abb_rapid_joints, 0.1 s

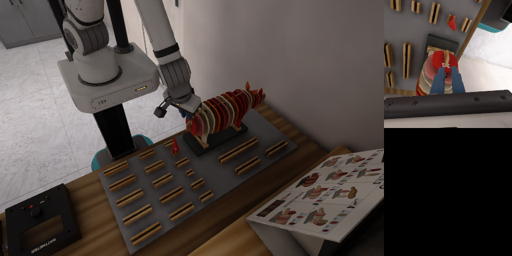R joints -17 26 129 33 33 55, 410 179 973, -15 27 -95, -92 -39 3, 12. Torso joints 591. Base. Camera 853 -107 1495, -55 38 -74, 55 84 3
MoveAbsJ [-17.1,26.0,128.8,33.3,33.4,54.9], vmax, fine, tool0;
g_MoveTo 11.8;
Set_torso [590.7];
Set_base [0.0,0.0,0.0];

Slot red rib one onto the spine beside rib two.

MoveAbsJ [-11.9,28.3,133.3,39.6,26.0,50.5], vmax, fine, tool0;
Set_base [-0.1,0.0,0.0];
